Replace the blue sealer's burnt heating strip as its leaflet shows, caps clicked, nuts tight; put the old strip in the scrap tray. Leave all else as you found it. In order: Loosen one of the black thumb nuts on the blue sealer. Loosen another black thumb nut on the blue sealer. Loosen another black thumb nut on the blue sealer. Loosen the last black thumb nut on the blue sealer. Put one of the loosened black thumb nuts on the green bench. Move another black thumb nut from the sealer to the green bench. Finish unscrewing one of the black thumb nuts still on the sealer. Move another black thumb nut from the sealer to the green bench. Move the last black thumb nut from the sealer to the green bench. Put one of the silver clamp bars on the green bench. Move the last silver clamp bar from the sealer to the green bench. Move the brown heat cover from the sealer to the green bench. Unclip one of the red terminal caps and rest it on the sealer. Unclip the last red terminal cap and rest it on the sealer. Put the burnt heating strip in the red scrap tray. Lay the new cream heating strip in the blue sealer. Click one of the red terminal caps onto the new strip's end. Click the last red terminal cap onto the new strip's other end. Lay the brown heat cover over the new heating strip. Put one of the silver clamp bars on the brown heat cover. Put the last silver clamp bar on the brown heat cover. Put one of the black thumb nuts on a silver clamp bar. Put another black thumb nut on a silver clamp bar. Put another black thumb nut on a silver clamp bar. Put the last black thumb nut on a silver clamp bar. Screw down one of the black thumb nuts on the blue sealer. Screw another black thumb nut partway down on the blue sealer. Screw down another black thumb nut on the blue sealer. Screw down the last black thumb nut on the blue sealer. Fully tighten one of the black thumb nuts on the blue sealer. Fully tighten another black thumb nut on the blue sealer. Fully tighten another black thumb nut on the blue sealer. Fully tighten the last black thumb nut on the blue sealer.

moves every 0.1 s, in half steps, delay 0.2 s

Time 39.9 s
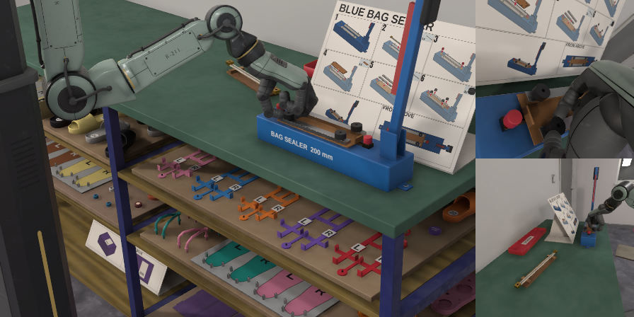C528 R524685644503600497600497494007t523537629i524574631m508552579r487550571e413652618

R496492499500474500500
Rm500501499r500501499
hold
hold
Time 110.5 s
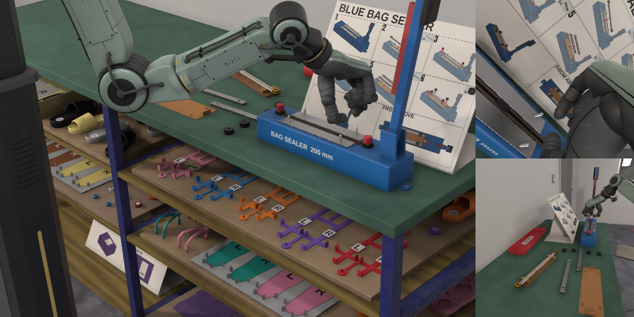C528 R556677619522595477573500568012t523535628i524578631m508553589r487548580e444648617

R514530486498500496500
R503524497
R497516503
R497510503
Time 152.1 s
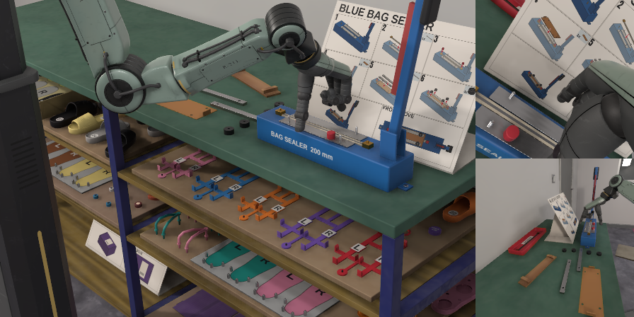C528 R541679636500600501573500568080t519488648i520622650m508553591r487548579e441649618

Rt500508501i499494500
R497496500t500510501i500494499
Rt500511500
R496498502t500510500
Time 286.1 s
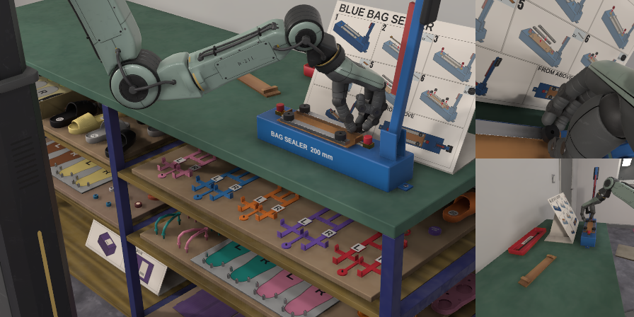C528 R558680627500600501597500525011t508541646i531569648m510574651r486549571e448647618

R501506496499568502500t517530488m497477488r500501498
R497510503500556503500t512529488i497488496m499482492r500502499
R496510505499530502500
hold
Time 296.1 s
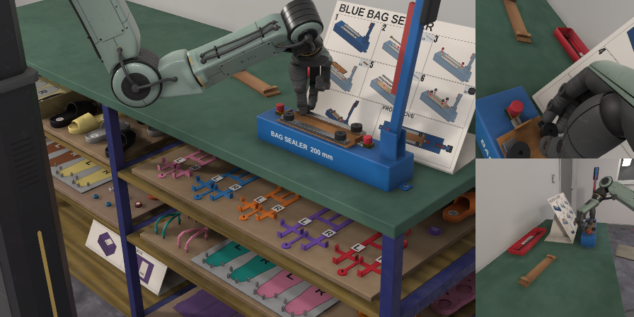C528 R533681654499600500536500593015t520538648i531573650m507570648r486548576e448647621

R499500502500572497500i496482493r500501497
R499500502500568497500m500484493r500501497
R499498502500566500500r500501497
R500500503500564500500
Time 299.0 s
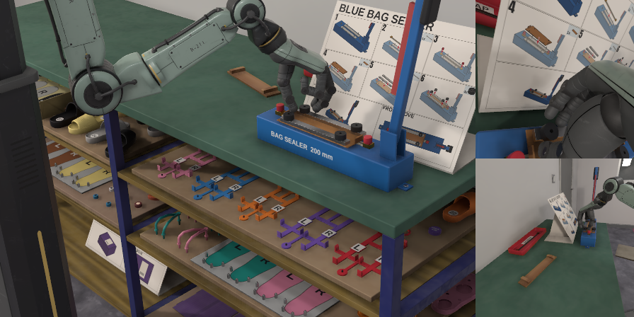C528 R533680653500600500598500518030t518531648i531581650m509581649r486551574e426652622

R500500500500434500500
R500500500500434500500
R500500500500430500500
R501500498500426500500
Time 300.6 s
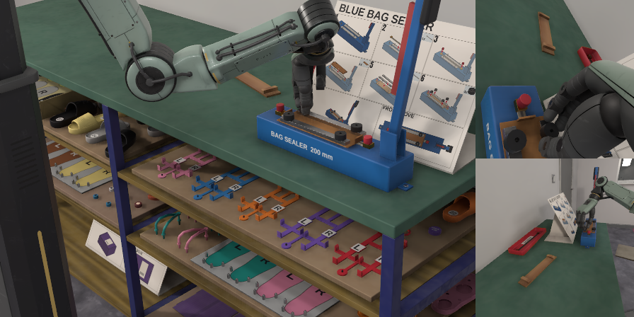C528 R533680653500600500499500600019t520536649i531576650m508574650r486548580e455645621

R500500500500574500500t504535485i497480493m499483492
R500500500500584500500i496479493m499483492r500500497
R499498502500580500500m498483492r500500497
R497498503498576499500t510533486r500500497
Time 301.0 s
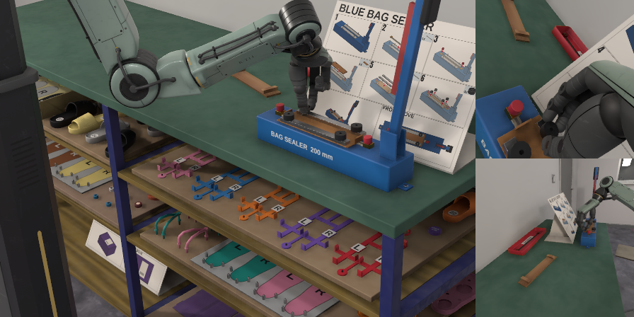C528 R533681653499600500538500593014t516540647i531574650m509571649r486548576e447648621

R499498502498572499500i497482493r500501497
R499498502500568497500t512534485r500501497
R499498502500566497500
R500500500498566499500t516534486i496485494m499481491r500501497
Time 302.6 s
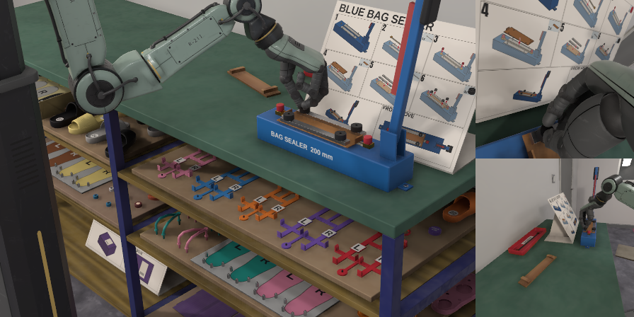C528 R533679653501600501600499492000t519547646i530568648m507558644r486552567e426652623

Rt497495500m504517506
Rt499495500i500505500m505521506
Rt504492502i501511501m504527506r500498505
R503512503500490503500t508493502i501514501m502527506r500499506
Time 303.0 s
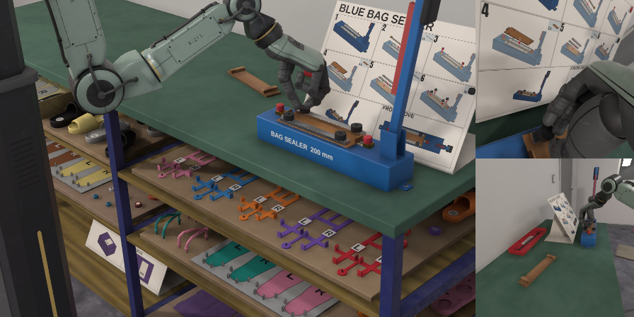C528 R533678653501600501600499491008t508540646i530569649m510565646r486552567e426652623

R502514501500466503500t509495502i501509501m498524506r500499506
R502508501499446502500t506498501i500501501m495503501r500499507
R500500500500438500500t504499501m496491499
R498498499503436500500m499488498r500499505
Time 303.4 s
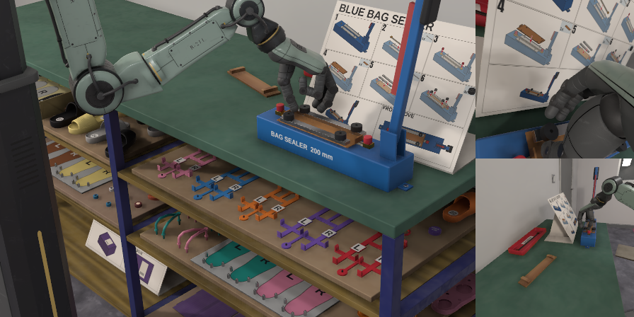C528 R533680654500600500600500508036t516533648i531583649m511593652r486550574e426652623

R498498499503434500500m500492498
R503500500500434500500
R503500500500432500500
R500500500500428500500
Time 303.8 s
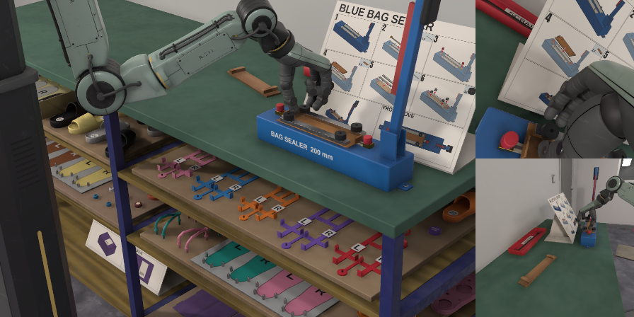C528 R533680653500600500583500555030t519532649i531580650m509581650r487549580e429651622

R500498500502426501500
R500492500500448503500
R500484500499478502500
R491480492500484500500
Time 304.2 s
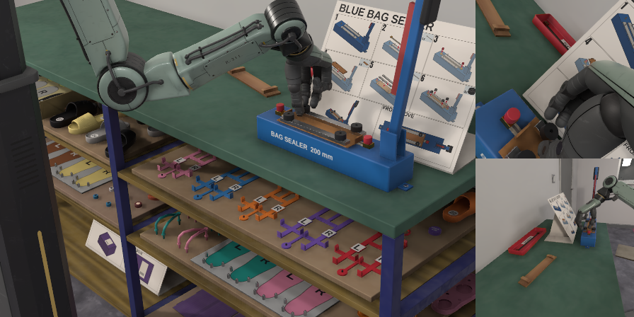C528 R533680654500600500548500588029t519532649i531580650m508580650r487549580e441649621

R481478482500476500500
R473484473500468503500
R468494469500464503500
R472506472499464502500
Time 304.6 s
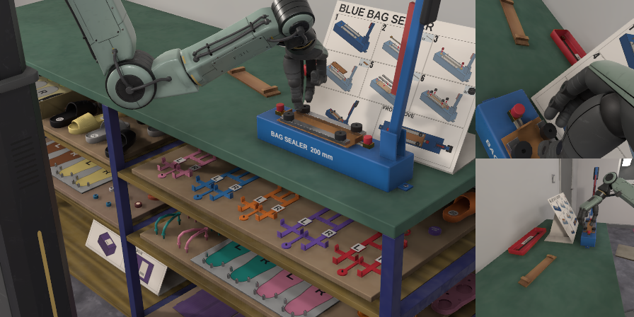C528 R530676651501600500528500596029t519532649i531580650m508580650r487549580e445648620

R475518477499466502500
R483522486499476502500
R494522492i500498500
R500516497t501504500i500495500m500496500
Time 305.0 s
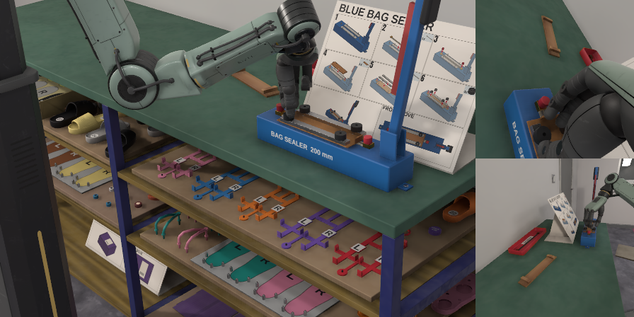C528 R524677646500600500504500600029t519532649i531580650m508580650r487549580e447648618

R500508500i500494500m500495500
Rt500505500i500494500m500495500
Rt500504500m500495500
Rt500504500i500499499m500495500
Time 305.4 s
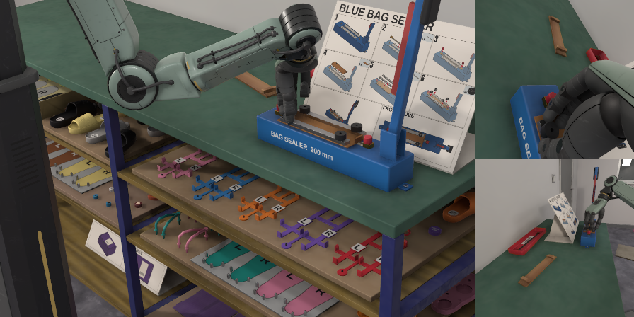C528 R524680645500600500500500600022t520535649i531576650m508576650r487549580e447648618

Rt500502500i500496499m500499500
Rt501516495i499489497m499493497r500500498
Rt503527490i498484495m499488494r500500496
R500502500500528500500t503528489i497483494m499487494
R500502500500568500500m499489495r500500496
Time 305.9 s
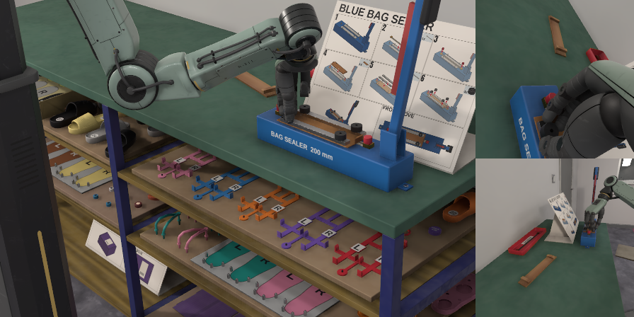C528 R524680645500600500500500600017t519538649i531574651m508573650r487549579e447648618

R497500500500586500500t505531488i496480493m499488495r500500497
R499500502498586499500t507534486i496479492m499486493r500500497
R502500501498582499500t509531488i496483493r500501497
R500500500500574497500t512534485i495483493m500484492r500501497
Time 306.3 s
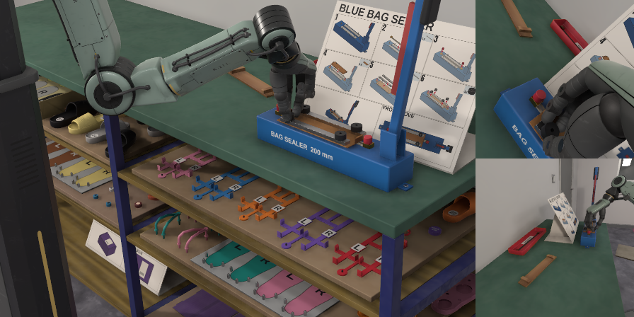C528 R523680645499600501548500588013t514540648i532571650m508572649r487549574e436650619

R500498500500568497500t513534485r500501497
R503498500498564499500t514534485r500501497
R503498500498562499500i496482492r500501497
R501498498498562499500t517534485m498483491r500501498
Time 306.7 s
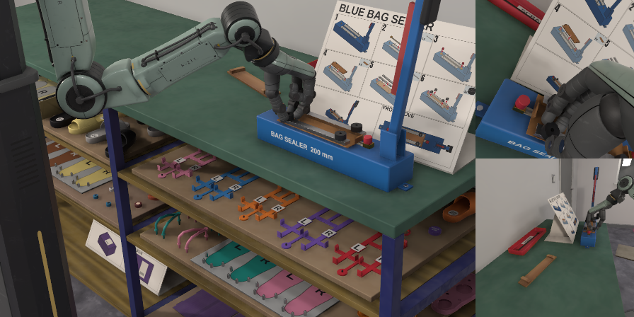C528 R523681645499600501587500549011t512541647i531570650m508573649r487550570e420652620

R503500497500564500500
R502500494499562502500t523534486i496485494m497479490r500501499
R501498493499544502500t527534486m497477489
R501500493t529533486m496475487
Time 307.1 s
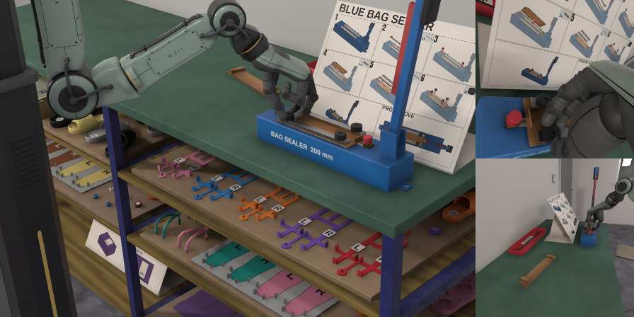C528 R524681646501600501600499506011t505542646i531567648m510577650r486551568e415652619

Rt531534485m495474486
hold
Rt527529488i497488495m493476487
R498500496t511512497i499494498m495490496
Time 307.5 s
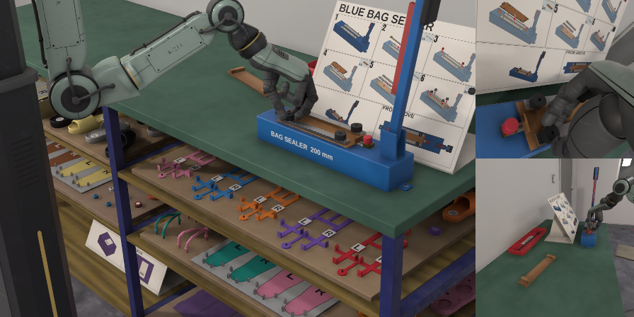C528 R524680645501600502600499493010t506543646i531568649m515576651r486552567e415652619

Rt499500500i500499500m499501500
Ri500501500
Rt501499500m500501500
R498500496t501499500m500501500
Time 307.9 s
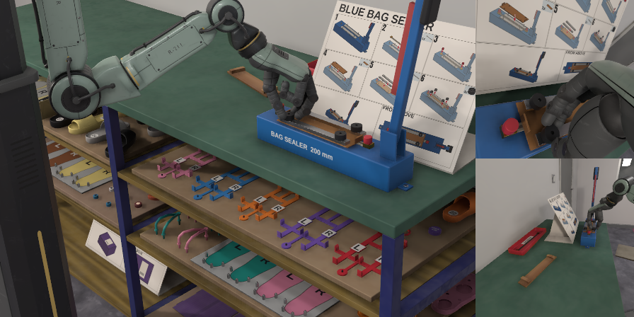C528 R524680645501600502600499493012t504541645i531568649m513578651r486552567e415652619

Rt501498500i499501499m500502500
Rt504493501i499505499m499505499r500499502
Rt509492502i499509499m498505498r500497507
R498494499t511494502i500509500m496502499r500497508
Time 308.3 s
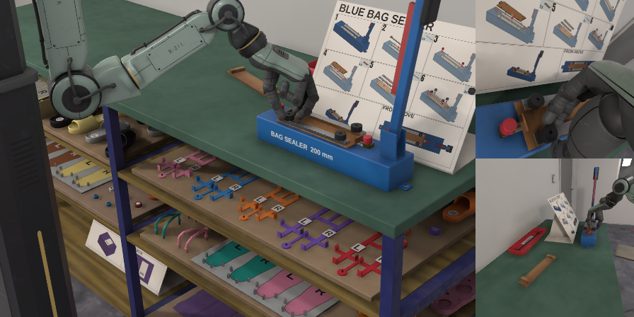C528 R524680645501600501600499492017t505540646i531572649m514580651r486552567e415652619

R500482500t509497502i500505501m496499500r500498508
R502474494500490500500t506495501i500504501m497502500r500500506
R503470487499478502500t503493501i500506501m499506500r500500504
R505466478500470500500t502491500i500508500m499508500
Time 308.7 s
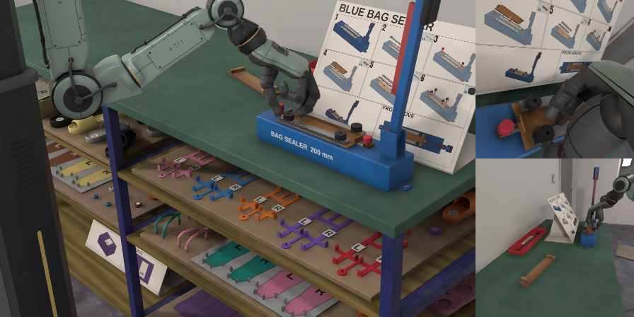C528 R524677644500600501600500493031t516532648i530581649m509583650r487548576e416652620

R507468472500468500500m500505500r500500501
R507470469500468500500t501496500m500501500
R507472469500468500500
R508472468500468500500
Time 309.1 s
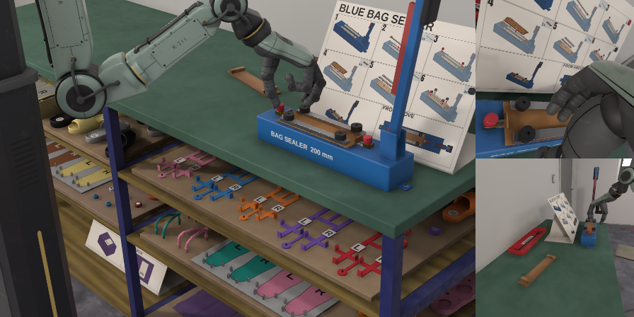C528 R525670639500600501599500516047t519523648i530589650m508590650r487549579e419652620

R510472469499468502500
R508476468499468502500
R510478469500468500500
R508480471500470500500
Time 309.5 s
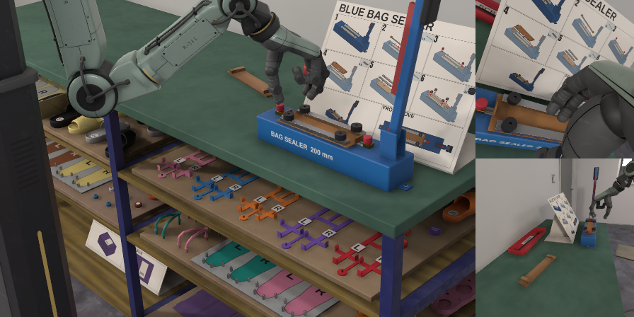C528 R527664632500600500592500540048t519522649i530589650m509589650r487549579e426652619

R506482471499470502500
R506486477499470502500
R505492484502474501500
R502498491502486501500
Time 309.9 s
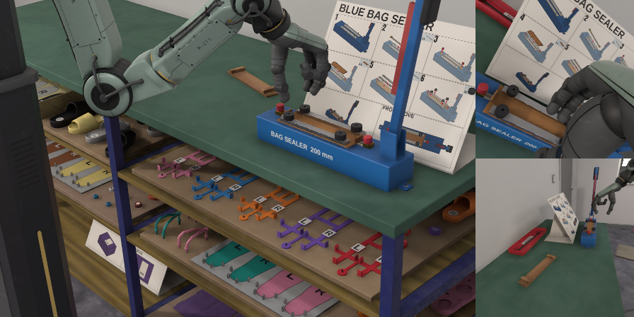C528 R528660626500600500579500561048t519522649i530589650m509589650r487549579e436650617

R500500497500496500500
hold
hold
hold
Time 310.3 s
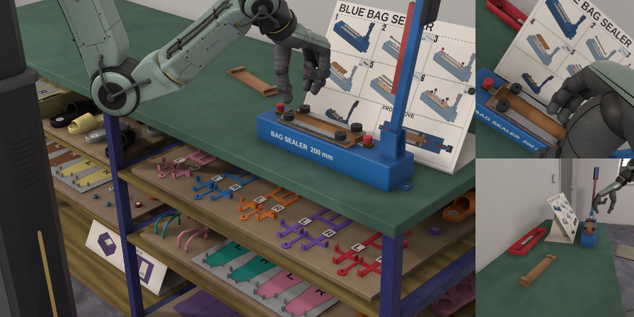C528 R528659624500600501573500569048t519522649i530589650m509589650r487549579e440649615

hold
hold
hold
hold
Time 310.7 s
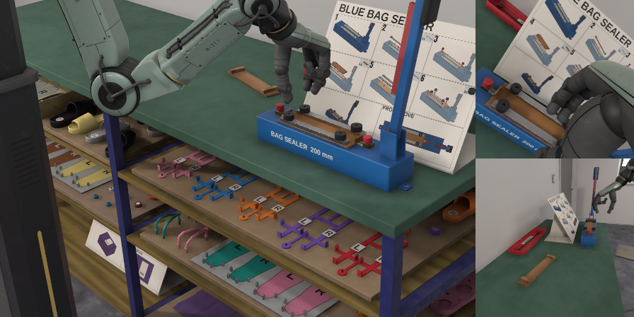C528 R529659624500600501573500568048t519522649i530589650m509589650r487549579e440649615

hold
hold
hold
hold
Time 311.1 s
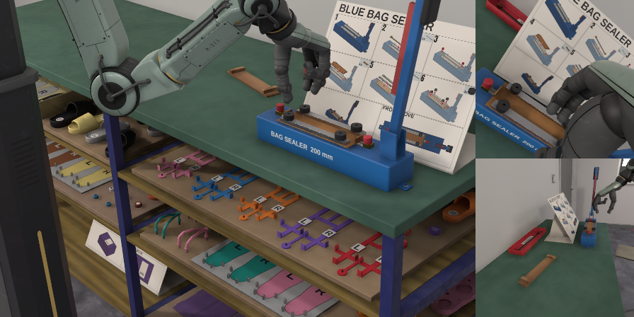C528 R529659624500600501573500568048t519522649i530589650m509589650r487549579e440649615

hold
hold
hold
hold
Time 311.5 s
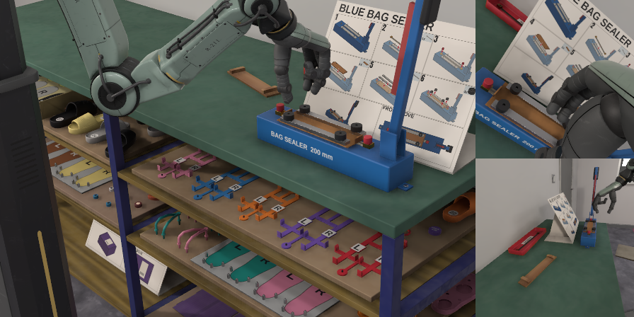C528 R529659624500600501573500568048t519522649i530589650m509589650r487549579e440649615

done
